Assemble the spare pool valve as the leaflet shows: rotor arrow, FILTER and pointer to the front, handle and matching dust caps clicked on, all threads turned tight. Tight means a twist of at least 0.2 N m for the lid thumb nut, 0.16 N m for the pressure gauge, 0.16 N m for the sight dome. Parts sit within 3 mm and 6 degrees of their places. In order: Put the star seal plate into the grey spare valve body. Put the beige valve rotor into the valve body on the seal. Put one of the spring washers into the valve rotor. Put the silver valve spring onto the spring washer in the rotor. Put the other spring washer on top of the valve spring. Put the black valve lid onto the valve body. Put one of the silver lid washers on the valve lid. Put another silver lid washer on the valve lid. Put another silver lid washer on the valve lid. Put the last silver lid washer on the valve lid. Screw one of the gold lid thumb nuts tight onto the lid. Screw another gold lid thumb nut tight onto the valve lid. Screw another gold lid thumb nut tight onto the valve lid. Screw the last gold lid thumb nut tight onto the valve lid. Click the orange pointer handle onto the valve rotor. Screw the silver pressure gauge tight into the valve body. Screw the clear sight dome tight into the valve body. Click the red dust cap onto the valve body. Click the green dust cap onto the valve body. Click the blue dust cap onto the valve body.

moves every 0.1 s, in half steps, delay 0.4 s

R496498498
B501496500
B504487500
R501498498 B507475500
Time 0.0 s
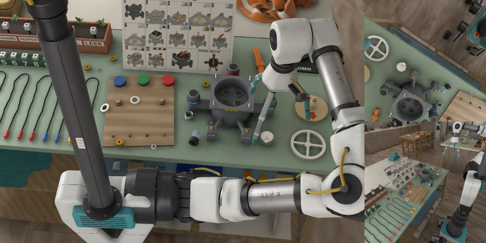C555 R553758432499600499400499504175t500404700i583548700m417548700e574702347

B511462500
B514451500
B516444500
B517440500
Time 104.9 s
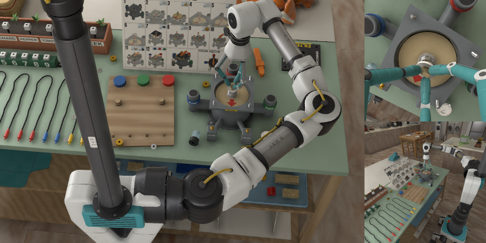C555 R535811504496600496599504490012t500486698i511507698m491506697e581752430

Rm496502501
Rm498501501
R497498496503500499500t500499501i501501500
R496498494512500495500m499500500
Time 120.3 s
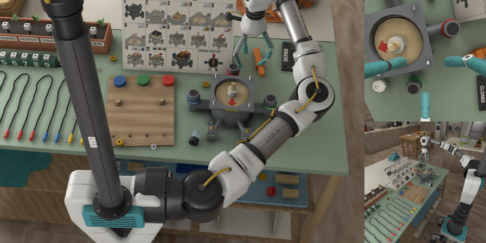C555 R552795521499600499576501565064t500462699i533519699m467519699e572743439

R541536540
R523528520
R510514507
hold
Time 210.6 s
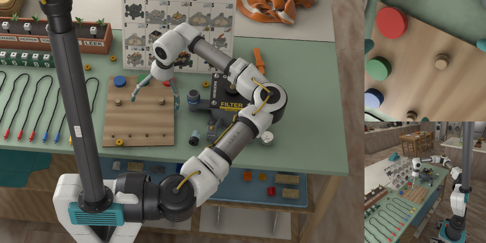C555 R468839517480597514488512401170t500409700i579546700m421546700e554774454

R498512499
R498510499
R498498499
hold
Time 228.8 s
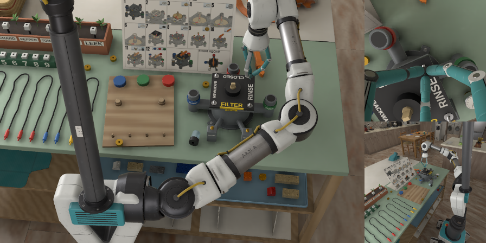C555 R551813517500600500550500413006t500491700i508504700m491505700e569764432

R497506501
R498508499
R496510498
R497510496
R497510496
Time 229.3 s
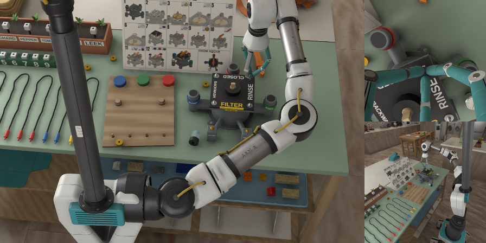C555 R551813517500600500550500413006t500491700i508504700m491505700e569764432

R499508497
R497510496
R497510496
R497512496
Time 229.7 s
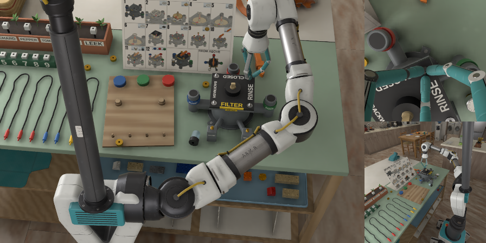C555 R551816517500600500550500413006t500491700i508504700m492505700e570765432

R499508497
hold
R498496499
hold
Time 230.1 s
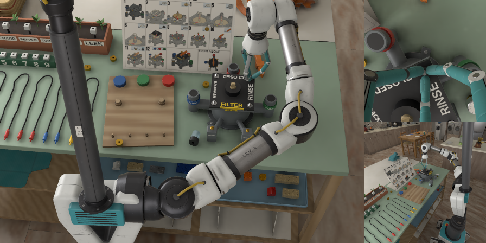C555 R551818517500600500550500413006t500491700i508503700m492505700e570766432

hold
hold
hold
hold
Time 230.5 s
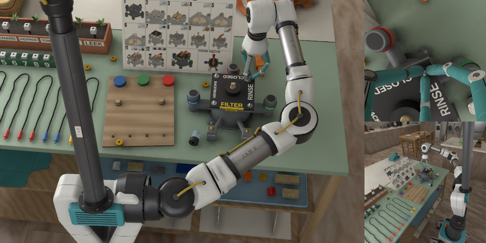C555 R551818517500600500550500413006t500491700i508503700m492505700e570766432

Rt500504499i495498498m504497498
R499494497t500496500i502503499m498501499
Rt500488499i510507499m490506499
R499492497t500485500i513508500m488508500
R497492496t500490500
R496488498
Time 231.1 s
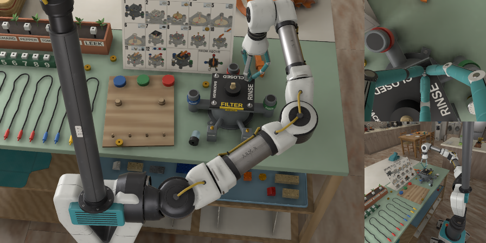C555 R551818517500600500550500413006t500491700i508504700m491505700e570766432

R493470497500498500500i502501500
R487452494m499500500
R468432484500494500500
R442426474500490500500
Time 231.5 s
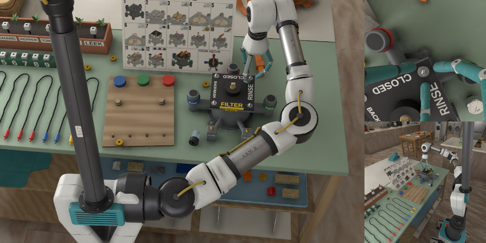C555 R552817517500600500550500413034t500476699i520511699m480512700e570766432

R407436459500486500500
R379454448500484500500
R360476441500482500500e496490505
R353492437500482500500e493494510
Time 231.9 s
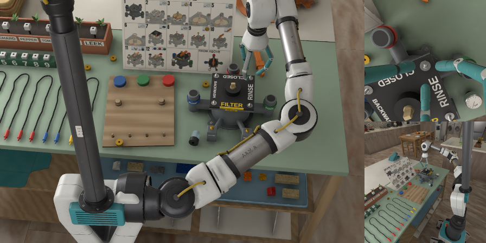C555 R549809516500600500551500414036t500476699i521512699m479512700e569762432

R351508436500482500500e490496515
R352518435497484501500e487496523
R353526437497484501500e479498530
R353530435499482502500e476496535
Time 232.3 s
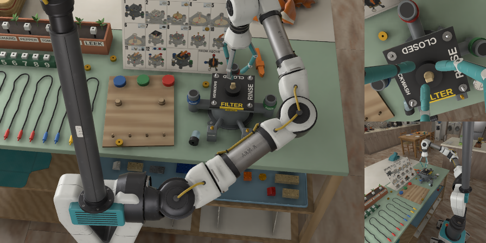C555 R530802508500600501559500419036t500476699i521512699m479512700e567760433

R355536436499482502500e473500538
R357540437499482502500e465496545
R357542437499482502500
R357546437499482502500
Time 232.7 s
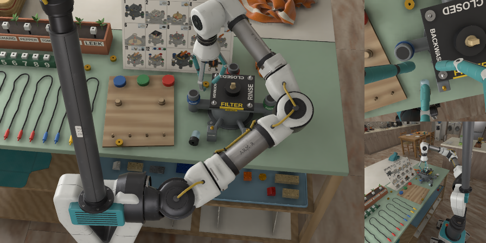C555 R506806498501600500566500425036t500476699i521512699m479512700e564759438

R359552438499482502500
R361554439499482502500e435500566
R364558441499482502500e422500569
R368558442499484502500e418502567
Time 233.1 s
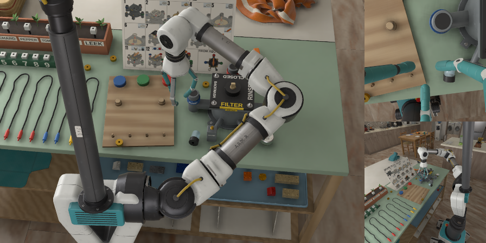C555 R483812488501600501574500433036t500476699i521512699m479512700e556757446

R379558448499484502500e418506563
R392556452499486502500
R411554459499488502500
R427550467499490502500
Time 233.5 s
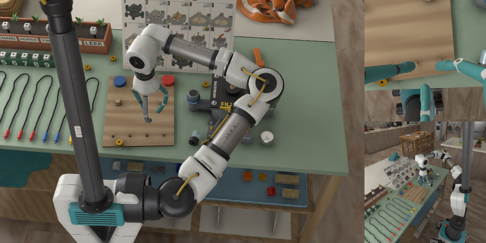C555 R460822478501600500580499441036t500476699i521512699m479512700e543756458

R447544476501492503500
R464540483
R478526490
R490512493500498500500
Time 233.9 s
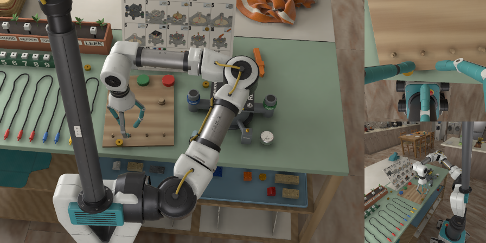C555 R441832470501600500585499447036t500476699i521512699m479512700e529757467

hold
hold
hold
R497510501
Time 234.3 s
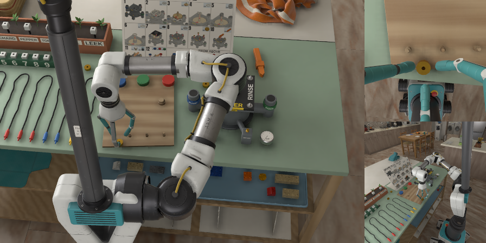C555 R437838468500600500586500449036t500476699i521512699m479512700e525760470

R499520502
R499532502
R499534502
R498526499
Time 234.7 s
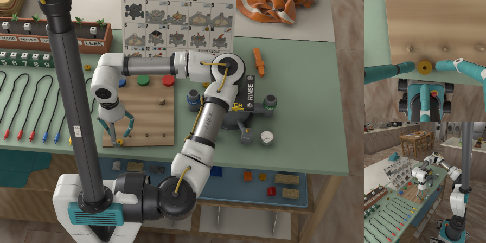C555 R437838468500600500587500450036t500476699i521512699m479512700e525760470

hold
hold
hold
hold
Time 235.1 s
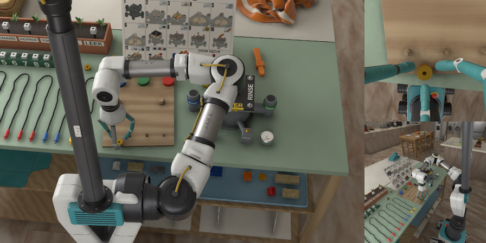C555 R437844468500600500587500450036t500476699i521512699m479512700e525763471

Rt500505500i496498500m505497500
hold
Rt500505500i496498500
Rt500505500i496498500m505497500
Rt500505500i496498500
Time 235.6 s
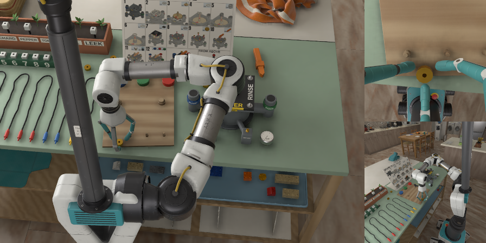C555 R437844468500600500587500450034t500477699i521512699m480512700e525763471

Rt500499500i496498500m500500499
Rt500502499i497498499m504498498
Rt500507497i493496497m509495496
Rt500509498i492495497m511494497
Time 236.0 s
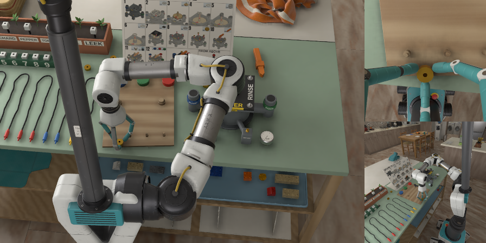C555 R437844468500600500587500450022t500483700i516509700m485509700e525763471

Rt500507498i491495497m509495497
R499486497
R499464497
R513442500
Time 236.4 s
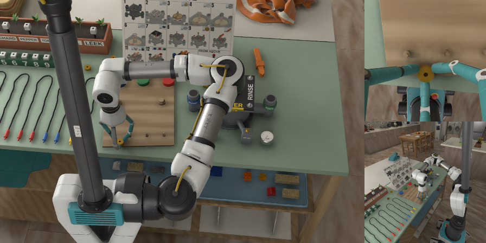C555 R437844468500600500587500450021t500484699i515509699m486508699e525763471

R541430507500496500500e554472466
R577426511500494500500
R611426518500490500500
R631432519500490500500
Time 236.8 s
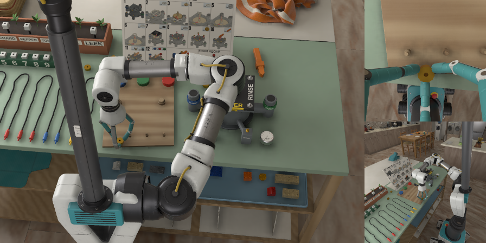C555 R438839469500600500587500450020t500484699i515509699m486508699e526761470

R642438523500488500500
R647444523499488497500e616512403
R649446523499486497500
R649448523499488497500
